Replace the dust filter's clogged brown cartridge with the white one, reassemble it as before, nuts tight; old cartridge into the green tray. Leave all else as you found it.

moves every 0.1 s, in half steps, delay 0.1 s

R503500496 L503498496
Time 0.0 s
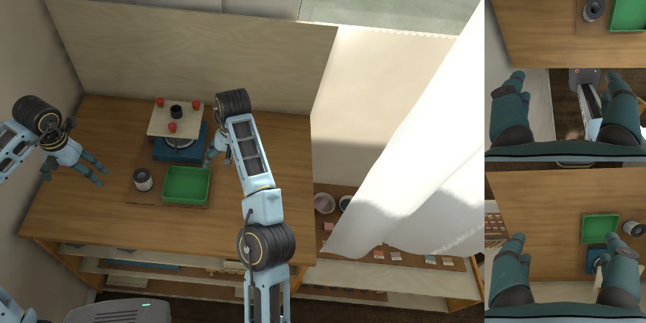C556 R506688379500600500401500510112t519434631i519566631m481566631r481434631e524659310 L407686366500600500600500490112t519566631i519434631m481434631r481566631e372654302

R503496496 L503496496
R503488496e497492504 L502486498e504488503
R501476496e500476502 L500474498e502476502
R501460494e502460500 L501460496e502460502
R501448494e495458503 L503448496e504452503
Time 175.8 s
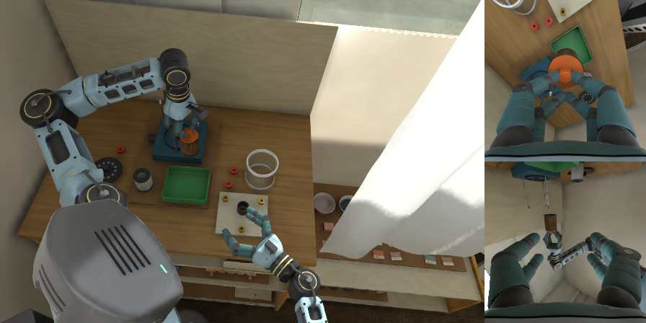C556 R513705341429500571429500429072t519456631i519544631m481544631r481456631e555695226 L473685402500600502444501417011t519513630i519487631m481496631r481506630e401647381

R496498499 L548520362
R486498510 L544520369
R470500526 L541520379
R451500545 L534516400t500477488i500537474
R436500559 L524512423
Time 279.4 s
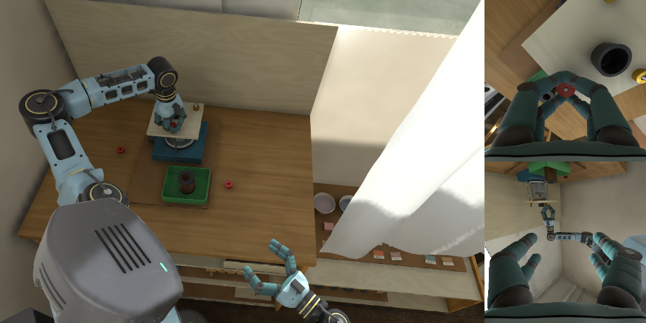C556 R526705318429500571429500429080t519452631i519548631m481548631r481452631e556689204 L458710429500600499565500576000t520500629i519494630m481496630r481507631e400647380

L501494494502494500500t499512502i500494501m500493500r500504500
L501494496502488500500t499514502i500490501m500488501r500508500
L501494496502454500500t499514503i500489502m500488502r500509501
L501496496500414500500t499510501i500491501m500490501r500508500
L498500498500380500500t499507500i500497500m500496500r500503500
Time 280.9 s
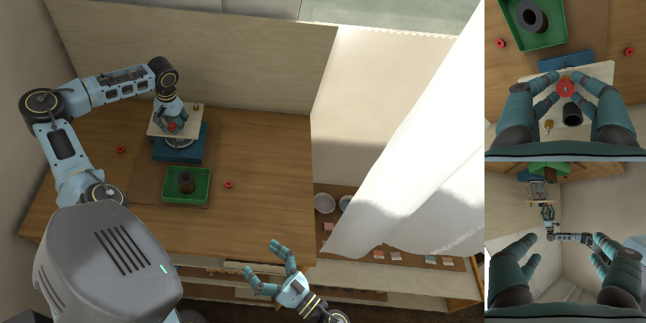C556 R526705318429500571429500429080t519452631i519548631m481548631r481452631e556690204 L458710429500600500401500517017t519516631i519484631m481484631r481516631e400646380

L501498496500356498500
L498498498500356500500
L498498498500356500500
L498498498500356500500e502506502
L501498496500356500500
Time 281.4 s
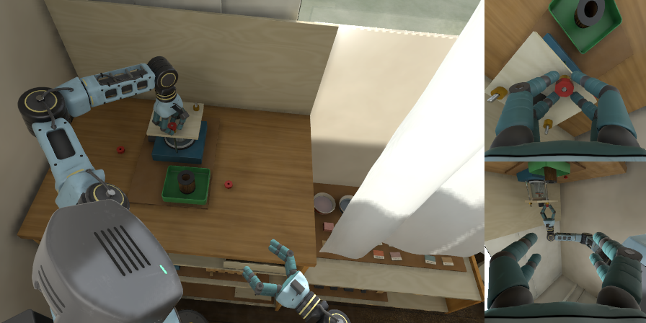C556 R526705318429500571429500429080t519452631i519548631m481548631r481452631e556690204 L458710429500600500436500423016t519516631i519484631m481484631r481516631e400645380

L501498496500356500500
L499498496500362500500
L498498498502402500500
L498498498502448500500
L498498498500482500500
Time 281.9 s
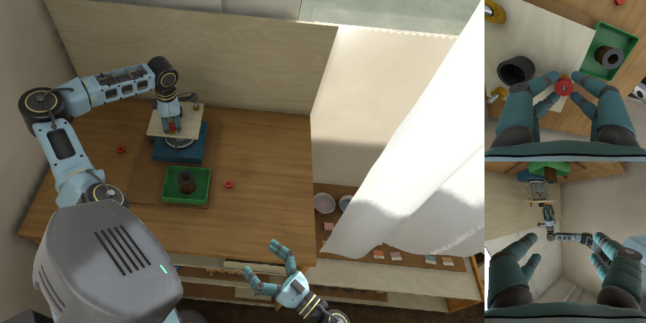C556 R526705318429500571429500429080t519452631i519548631m481548631r481452631e556690204 L458710429500600500524500403016t519516631i519484631m481484631r481516631e400645380

hold
hold
L501498496
Lt500495500i500505500m500505500r500496500
L501498496502504500500
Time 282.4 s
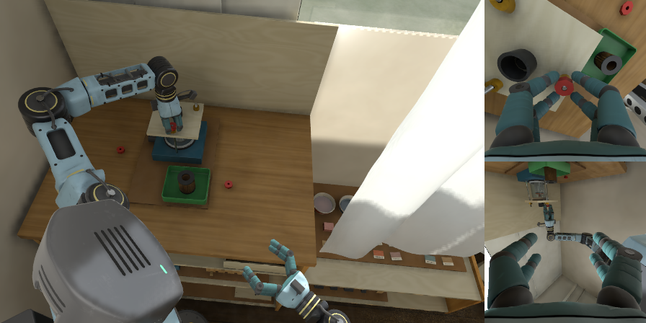C556 R526705318429500571429500429080t519452631i519548631m481548631r481452631e556690204 L458710429500600500537500407016t519516631i519484631m481484631r481516631e400645380

L500498498502528500500t500495500i500502500m500505500r500496500
L498498498500570500500t500495500i500499500m500505500r500496500
L498498498500610500500t500495500m500505500r500496500
L499498496500632500500t500495500m500505500r500496500
L500498498500640500500t500496500m500505500r500496501
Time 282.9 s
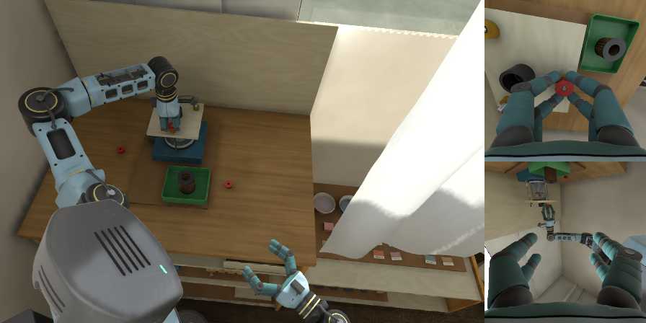C556 R526705318429500571429500429080t519452631i519548631m481548631r481452631e556690204 L458710429500600500506500400007t519508631i519485631m481491631r481511631e400645380

L500498498500644500500r500496501
L500498498500644500500r500495500
L501500496500644500500t499492496i500513495m500512494r500489494
L503500496500644500500t499484491i500524488m500523486r500478486
L503498496500646500500t499479487i500530482m500531478r500471479e500512502
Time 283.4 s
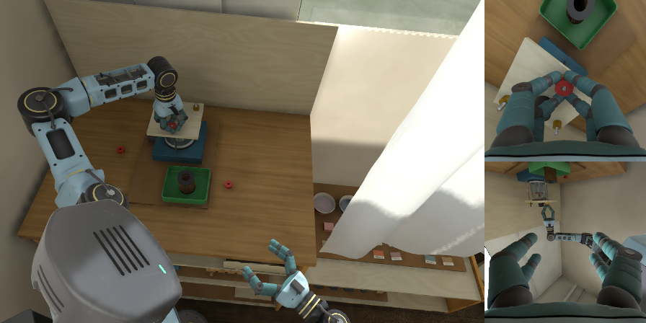C556 R526705318429500571429500429080t519452631i519548631m481548631r481452631e556690204 L458710429500600500412500453000t519504631i519489630m481494631r481507631e400645380

L501498494500646500500t499482489i500526484m500529480r500472481
L501496494500644500500t499486491
L499496494500644500500m500528481
L499496494500644500500
L499496494500644500500
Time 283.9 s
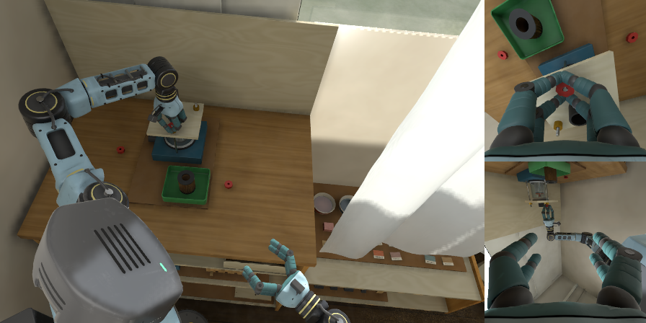C556 R526705318429500571429500429080t519452631i519548631m481548631r481452631e556689204 L459710429500600500411500545000t520498628i519493629m481496630r481506631e400646380

L499496494500644500500
L499496494500646500500
L499496494500646500500
L499496494500644500500
L499496494500644500500
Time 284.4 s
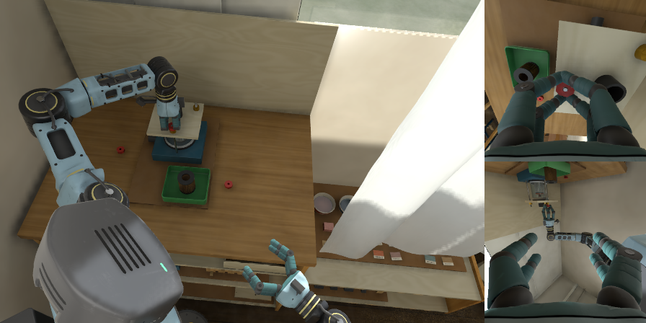C556 R526705318429500571429500429080t519452631i519548631m481548631r481452631e556689204 L459710429500600500506500600000t520498628i519493629m481496630r481507631e400646380

L499496494502620500500
L499496494502574500500
hold
L499496496500510500500
hold
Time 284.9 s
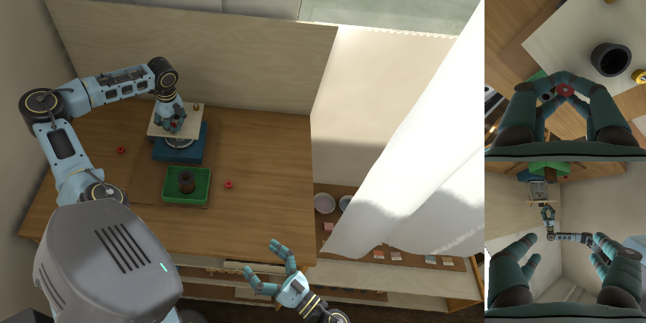C556 R526705318429500571429500429080t519452631i519548631m481548631r481452631e556689204 L459710429500600500564500577000t520498627i519493629m481496630r481507631e400646380

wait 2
Li500524485
Lt499497497i500515492m500517489r500481489
L499494494t499513502i500497499m500496498r500502497
Lt499525504i500484502m500481501r500516500
L501494496t499526504i500480503m500478501r500518501
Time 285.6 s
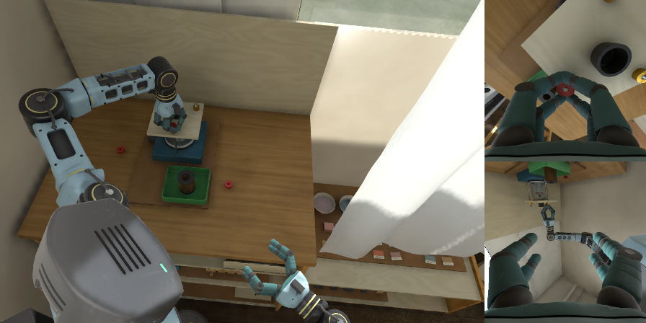C556 R526705318429500571429500429080t519452631i519548631m481548631r481452631e556689204 L458710429500600500565500576000t520501627i519493628m481495630r481508630e400646380

Lt499522502i500482502m500478501r500518501
Lt499509500i500492501m500490500r500508500
Lt499501500i500498500m500498500r500502500
Lt500497500
Li500501500
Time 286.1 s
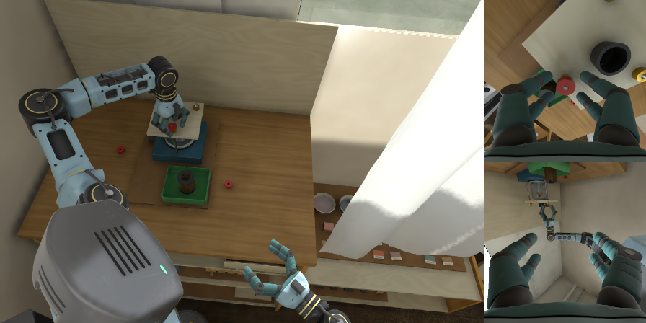C556 R527705318429500571429500429080t519452631i519548631m481548631r481452631e556689204 L459710429500600500565500576038t518528631i519474631m481473631r481526631e400646380

L499494496500498500500
L499482496500496500500t500499500
L501466496500490500500
L509450491500466500500
L525442484500440500500
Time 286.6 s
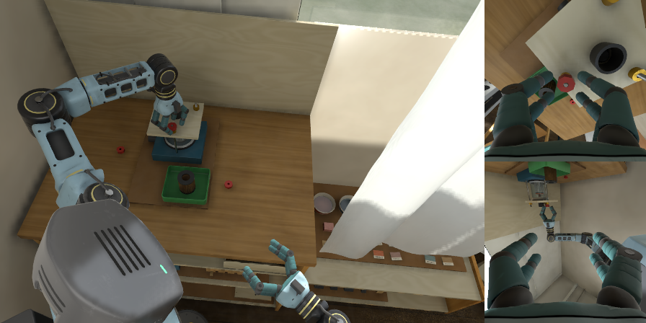C556 R526705318429500571429500429080t519452631i519548631m481548631r481452631e556689204 L459708429500600500563500577034t519525631i519475631m481474631r481525631e400646380

L549456469500422500500
L571478456500416500500
L593502446500414502500
L604518439500412500500
L609536436500412500500
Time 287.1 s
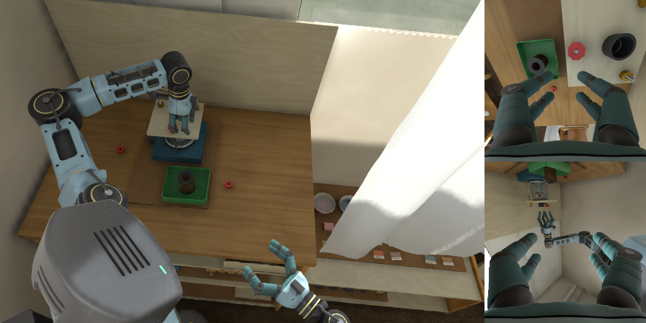C556 R526705318429500571429500429080t519452631i519548631m481548631r481452631e556690204 L469701423500600500517500599034t519525631i519475631m481475631r481525631e404649383

L605552437500412500500
L598566440500412498500
L591578445500412498500
L585590448500412498500
L578596451500412498500e569550513
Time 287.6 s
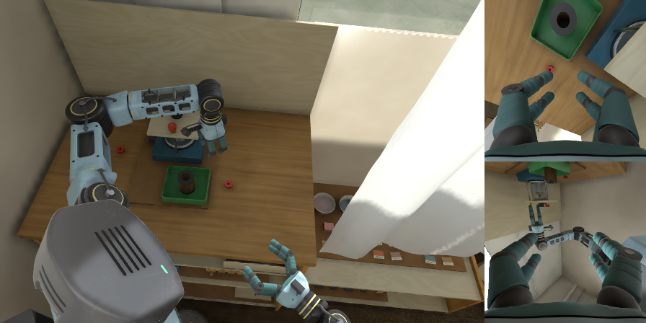C556 R526705318429500571429500429080t519452631i519548631m481548631r481452631e556689204 L493714409499600500449500586034t519525631i519475631m481475631r481525631e418660389

L567606458500412498500
L554610466500412498500
L532612479500412498500
L516608486500412498500
L505592495500412498500
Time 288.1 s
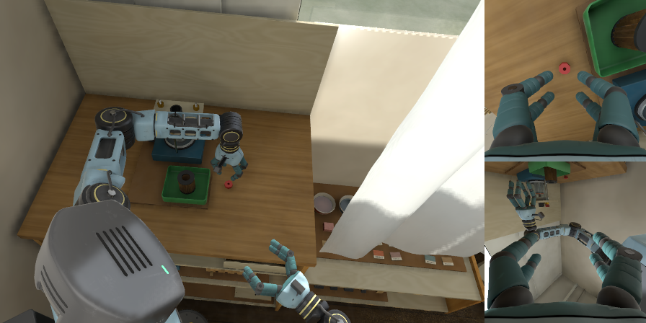C556 R527705318429500571429500429080t519452631i519548631m481548631r481452631e556690204 L506737402500600500407500538034t519525631i519475631m481475631r481525631e430670390

L498570498500416498500
L498540500502440500500
L498516498502468500500
L498502498
hold
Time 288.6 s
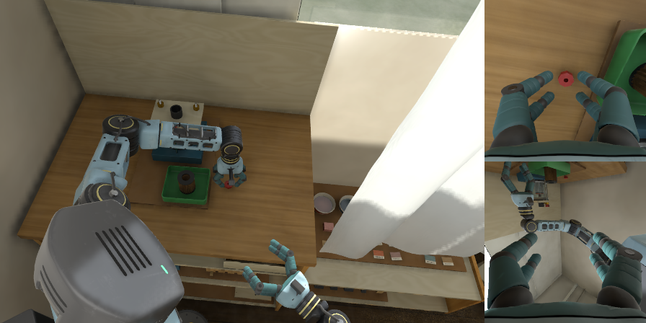C556 R527705318429500571429500429080t519452631i519548631m481548631r481452631e556690204 L506748402500600500400500493034t519525631i519475631m481475631r481525631e433676389

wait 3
L498500500
hold
L498500500
hold
hold
L498516500t500495500i500505500m500504500r500495500
L498534500
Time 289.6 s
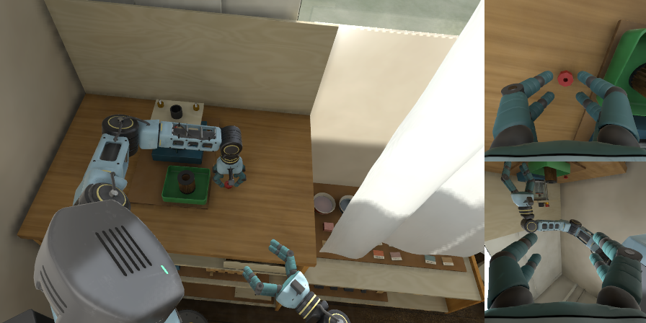C556 R526705318429500571429500429080t519452631i519548631m481548631r481452631e556690204 L506749402500600500400500493034t519525631i519475631m481475631r481525631e432676389

L498544500t500495500m500504500
L500540500t500495500i500505500m500504500r500496500
L498526498t500495500m500504500r500496500
L498512498t500495500i500504500m500504500r500496500
Lt500495500i500504500m500504500r500496500
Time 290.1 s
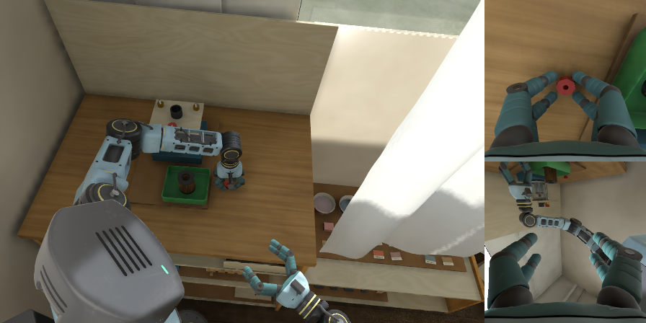C556 R527705318429500571429500429080t519452631i519548631m481548631r481452631e556690204 L506756403500600500400500493021t519518631i519481631m481480631r481520631e434679388

Lt500495500i500504500m500504500r500496500
Lt500495500i500504500m500504500r500496500
Lt500495500i500504500m500504500r500496500
Lt500495500i500504500m500504500r500496500
Lt500495500i500504500m500504500r500496500
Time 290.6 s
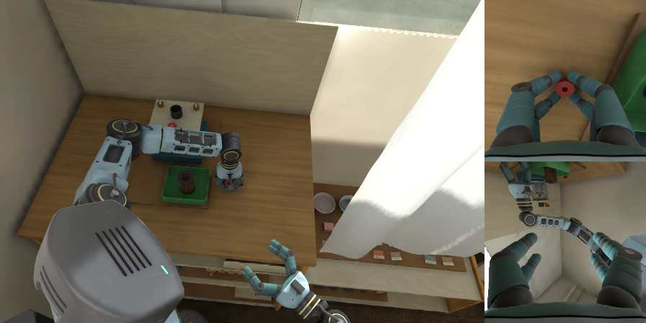C556 R527705318429500571429500429080t519452631i519548631m481548631r481452631e556690204 L506757403500600500400500493006t519509631i519487631m481486631r481513631e434679388

Li500505500m500504500r500496500
Li500505500m500504500r500495500
Li500505500m500502500r500495500
Li500505500m500499500r500495500
L498496498t500496498i500505498m500505498r500496498
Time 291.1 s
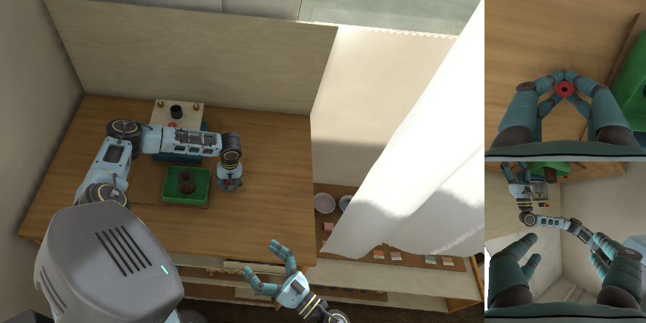C556 R526705318429500571429500429080t519452631i519548631m481548631r481452631e556690204 L506756402500600500400500493000t519506632i519491632m481489631r481509631e434679388

L498494498t500492497i500510495m500510496r500491496
L500488500t500489495i500514492m500515493r500487493
L500484500i500514493m500514494
L500484498
L498490498
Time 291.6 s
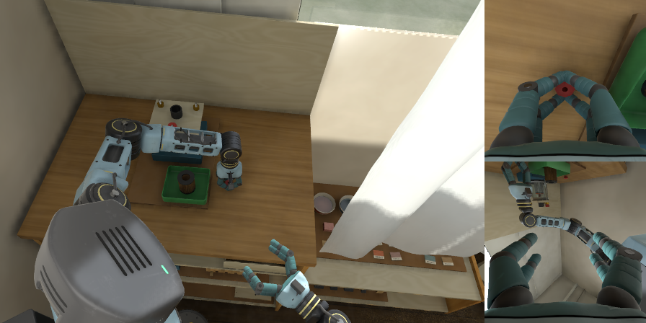C556 R527705318429500571429500429080t519452631i519548631m481548631r481452631e556690204 L506755403500600500400500493000t520501630i519495630m481494629r481505630e434678388

Lt498495498i500509496m500507497r500492496
Lt498497498i500508496m500504498r500493497
hold
Lm500505498
L500486498500478500500t498496498
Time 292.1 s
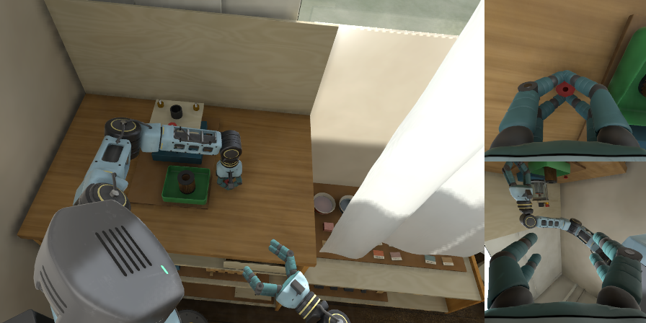C556 R526705318429500571429500429080t519452631i519548631m481548631r481452631e556690204 L506754403500600500400500493000t520502630i519495630m481495629r481506630e433678389

L500466498500442500500i500509496r500492496
L498436498500406500500t499495498m500506497r500491496
L496406499500388500500i500510496m500507497
L491382505500382500500t499494497i500511495m500509496r500489495
L482370513500380500500
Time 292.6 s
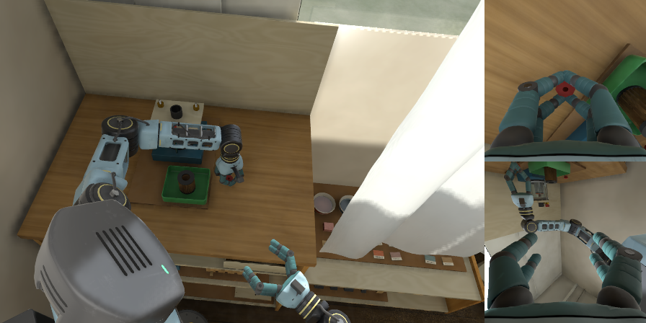C556 R527705318429500571429500429080t519452631i519548631m481548631r481452631e556690204 L506748403500600500409500459000t520502630i519495630m481495629r481506630e432676389

L468370525500380500500
L453374539500380500500
L440382549500380500500
L430390560500378500500
L421402567500378502500
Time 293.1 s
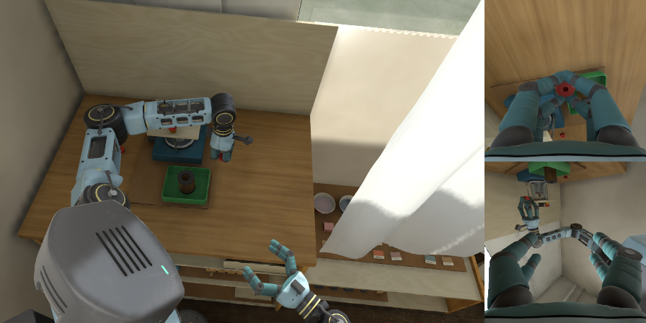C556 R527705318429500571429500429080t519452631i519548631m481548631r481452631e556690204 L499719409500600500482500402000t520502630i519495630m481495629r481506630e424666390

L414414574500380502500
L407432577500380500500
L402456582500380500500
L398476586500380500500
L395488589500380502500
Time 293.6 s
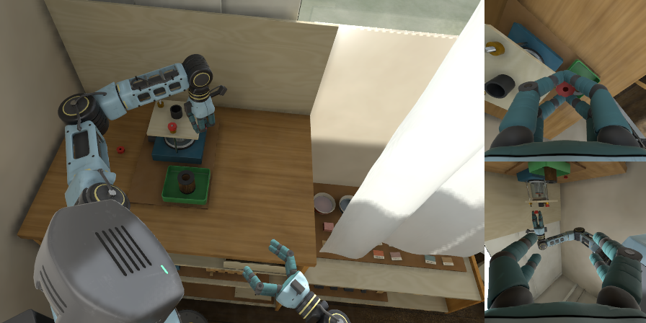C556 R526705318429500571429500429080t519452631i519548631m481548631r481452631e556690204 L481702425500600500565500424000t520502630i519495630m481495629r481506630e414657388

L393494591502382502500
L391496593502382502500
L393498591502380502500
L398496586502380502500
L412498573502380502500
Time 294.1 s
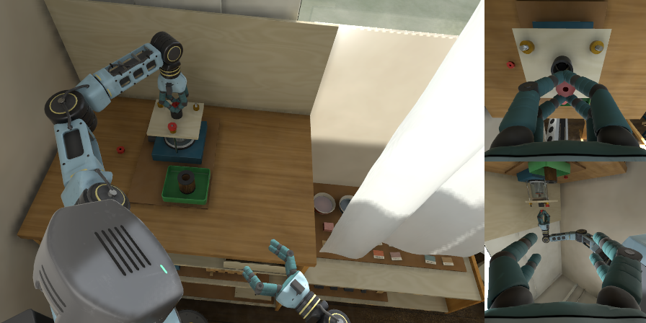C556 R526705318429500571429500429080t519452631i519548631m481548631r481452631e556690204 L459701445500600499600500501000t520502630i519495630m481495629r481506630e410653386

L431498556502380502500
L456500536502402502500
L477500517502440502500
hold
hold
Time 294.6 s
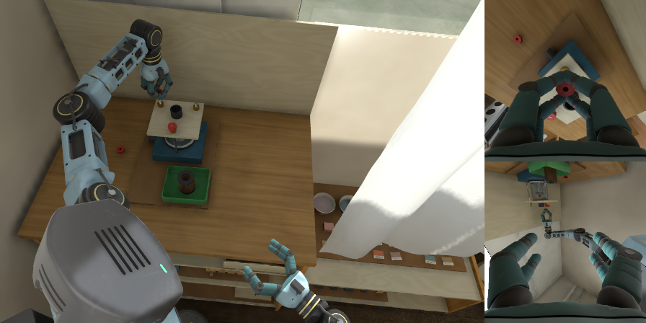C556 R526705318429500571429500429080t519452631i519548631m481548631r481452631e556690204 L445701457501600499571500571000t520502630i519495630m481495629r481506630e414656388

hold
hold
hold
hold
L501498494
hold
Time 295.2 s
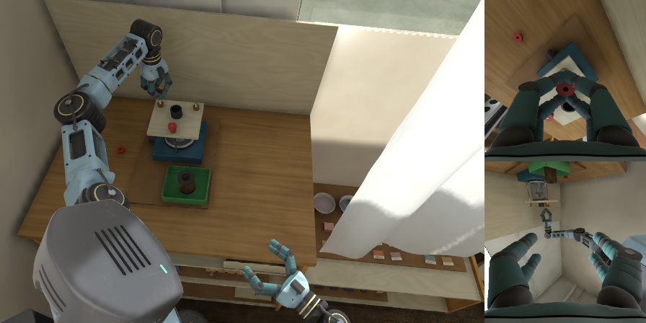C556 R526705318429500571429500429080t519452631i519548631m481548631r481452631e556690204 L445701457500600500569500572000t520502630i519495630m481495629r481506630e414656388

hold
hold
L497512495
L497526495
L497534495500502500500
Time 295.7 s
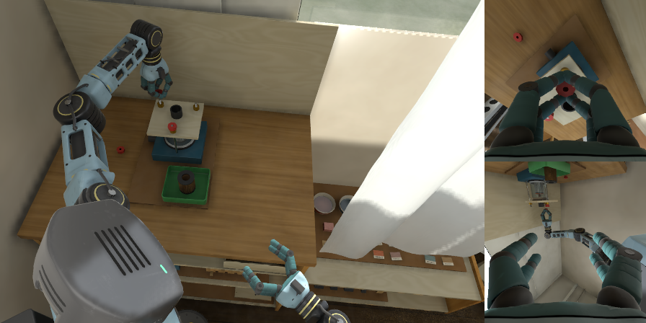C556 R526705318429500571429500429080t519452631i519548631m481548631r481452631e556690204 L445701457500600500569500572000t520502630i519495630m481495629r481506630e414656388

L497532495
L499530496
L499526496500508500500
L501516496500550500500
L499508496500596500500
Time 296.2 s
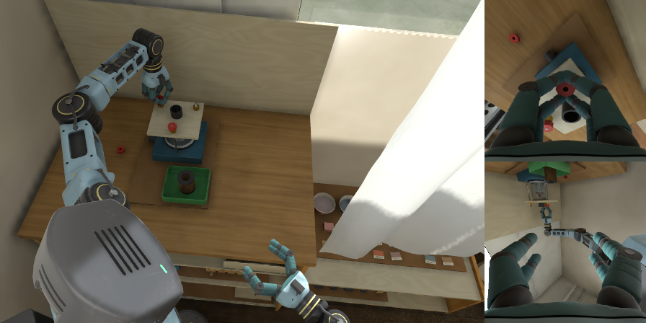C556 R526705318429500571429500429080t519452631i519548631m481548631r481452631e556690204 L445708457500600500570500571000t520502630i519495630m481495629r481506630e413656387

L501500496500632500500
L501500496500648498500
L501500496500652498500
L501500496500654500500
L501500496500654500500
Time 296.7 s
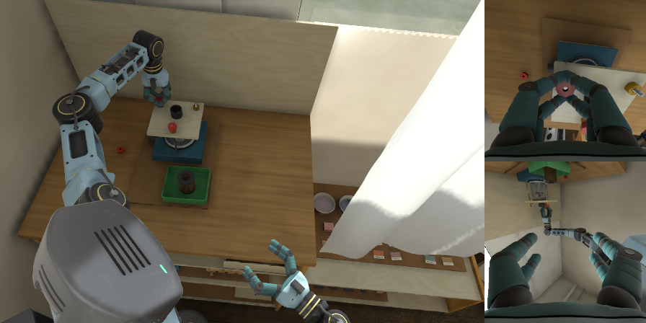C556 R526705318429500571429500429080t519452631i519548631m481548631r481452631e556690204 L445709457500600500600500493000t520501629i519495630m481496629r481506630e413656387

L501500496500654500500
L501500496500652500500
L501500494500652500500
L501500494500654500500
L501500494500654500500
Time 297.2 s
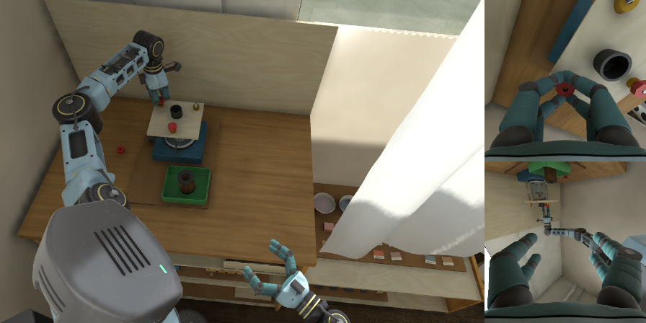C556 R526705318429500571429500429080t519452631i519548631m481548631r481452631e556690204 L445709457500600500538500408000t520501629i519494630m481495629r481506630e413656387

L501500494500654500500
L501500494500652500500
L501500494500652500500
L501500494500654500500
L501500494500654500500
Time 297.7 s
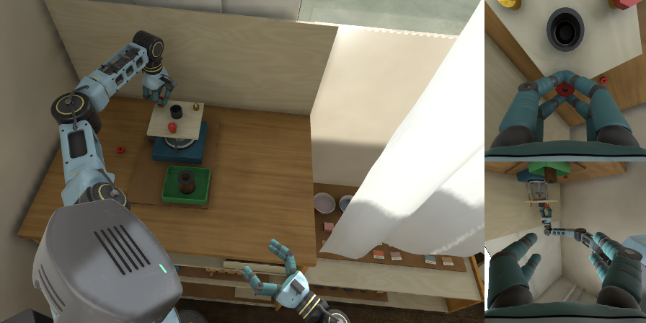C556 R526705318429500571429500429080t519452631i519548631m481548631r481452631e556690204 L445709457500600501443500418000t520501629i519494630m481495629r481506630e412656387

L499500494500654502500
L499500494500652502500
L499500494500654502500
L499500494498654500500
L499500494500654500500
